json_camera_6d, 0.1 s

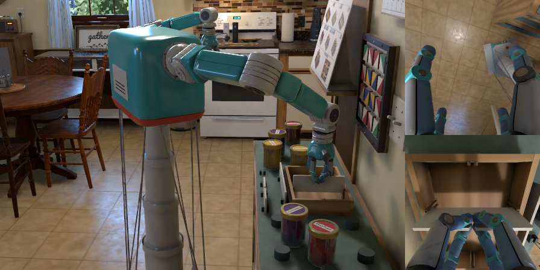R 364 136 1425, 1 94 33, -65 -24 72, 4, tips 0 -8 122, 8 0 123, 0 9 123, -10 0 122. L 32 -341 2137, 2 95 32, 83 16 -53, 126, tips 0 73 123, 73 0 123, 0 -73 123, -73 0 123. Base. Camera 687, -2 -95 -32
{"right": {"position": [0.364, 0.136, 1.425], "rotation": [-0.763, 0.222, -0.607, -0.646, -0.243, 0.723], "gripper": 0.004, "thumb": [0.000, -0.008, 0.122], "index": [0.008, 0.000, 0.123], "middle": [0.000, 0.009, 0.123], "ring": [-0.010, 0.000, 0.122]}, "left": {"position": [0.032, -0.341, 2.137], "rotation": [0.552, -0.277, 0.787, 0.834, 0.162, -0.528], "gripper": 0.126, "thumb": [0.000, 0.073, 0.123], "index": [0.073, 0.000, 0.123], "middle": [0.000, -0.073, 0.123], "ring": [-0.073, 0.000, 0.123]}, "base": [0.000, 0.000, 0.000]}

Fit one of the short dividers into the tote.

{"right": {"position": [0.365, 0.141, 1.426], "rotation": [-0.763, 0.222, -0.607, -0.646, -0.242, 0.724], "gripper": 0.000, "thumb": [0.000, 0.007, 0.113], "index": [-0.014, -0.001, 0.107], "middle": [0.000, -0.013, 0.108], "ring": [0.012, -0.001, 0.108]}, "left": {"position": [0.032, -0.341, 2.137], "rotation": [0.552, -0.277, 0.787, 0.834, 0.162, -0.528], "gripper": 0.126, "thumb": [0.000, 0.073, 0.123], "index": [0.073, 0.000, 0.123], "middle": [0.000, -0.073, 0.123], "ring": [-0.073, 0.000, 0.123]}, "base": [0.000, 0.000, 0.000]}
